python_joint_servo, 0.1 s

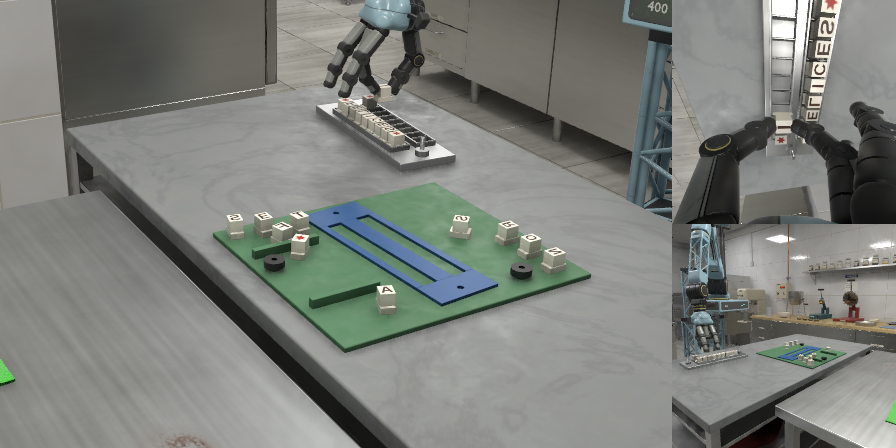R joints 58 38 -2 122 21 15 -56, 367 -478 85, 11 -5 -99, 92 -38 12, 16, tips 0 -21 175, 30 94 176, 0 18 178, -30 95 176. Torso joints 653. Camera 1883 734 702, -68 -60 -42, -66 75 2
arm.servo_j([1.005, 0.668, -0.036, 2.125, 0.361, 0.267, -0.986])
arm.gripper.move(0.016)
arm.move_thumb(0.000, -0.021, 0.175)
arm.move_index(0.030, 0.094, 0.176)
arm.move_middle(0.000, 0.018, 0.178)
arm.move_ring(-0.030, 0.095, 0.176)
torso.move(0.653)

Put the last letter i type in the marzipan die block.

arm.servo_j([0.997, 0.694, -0.037, 2.120, 0.356, 0.245, -0.986])
arm.gripper.move(0.001)
arm.move_thumb(0.000, -0.011, 0.172)
arm.move_index(0.030, 0.095, 0.176)
arm.move_middle(0.000, 0.003, 0.172)
